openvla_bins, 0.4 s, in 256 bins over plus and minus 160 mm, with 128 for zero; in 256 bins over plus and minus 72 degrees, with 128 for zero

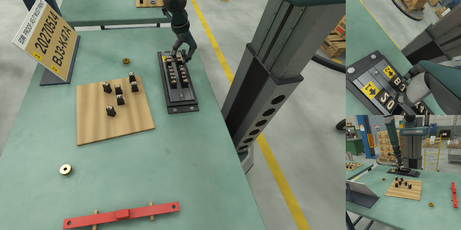R 27 -229 803, -38 68 63, 89 9 44, 18, tips 15 24 124, 15 71 125, 6 44 70. Base. Camera 555, 4 -60 -80

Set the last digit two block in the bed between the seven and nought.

117 107 88 126 118 118 63 128 124 129 128 131 128 128 128 129 128 128 128
